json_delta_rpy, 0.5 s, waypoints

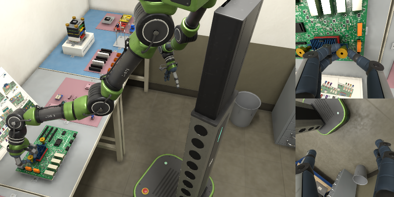R 294 -377 800, -26 18 -95, 83 -46 -31, 126, tips 0 -75 146, 12 74 147, -12 74 147. L 480 595 937, 2 -17 -99, -18 97 -17, 12, tips 0 12 143, 12 -17 146, -12 -16 146. Base. Camera -332 883 2000, 39 -60 -70, -83 -56 2

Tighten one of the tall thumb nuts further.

{"right": {"position": {"x": -0.2, "y": -0.2, "z": 0.0}, "index": {"index_x": 0.0, "index_y": -0.1, "index_z": 0.0}, "middle": {"middle_x": 0.0, "middle_y": -0.1, "middle_z": 0.0}}, "left": {"position": {"x": 0.6, "y": -0.9, "z": 0.8}, "rotation": {"roll": -0.1, "pitch": -0.3, "yaw": -20.0}, "grip": 0.00, "thumb": {"thumb_x": 0.0, "thumb_y": -28.0, "thumb_z": -17.0}, "index": {"index_x": 0.0, "index_y": 25.0, "index_z": -11.7}, "middle": {"middle_x": 0.0, "middle_y": 28.0, "middle_z": -14.0}}}
